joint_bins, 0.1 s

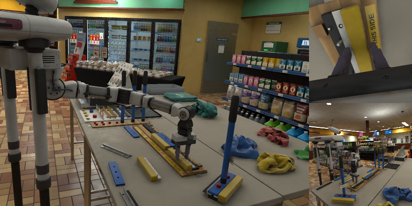R joints 15 81 90 68 98 87 31, 649 -478 52, 0 1 -100, -91 42 0, 41. Torso joints 675. Base. Camera -286 -1088 583, 73 64 -24, 66 -74 6

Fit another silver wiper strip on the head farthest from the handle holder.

128 130 127 135 126 131 121 32 128 128 128 128
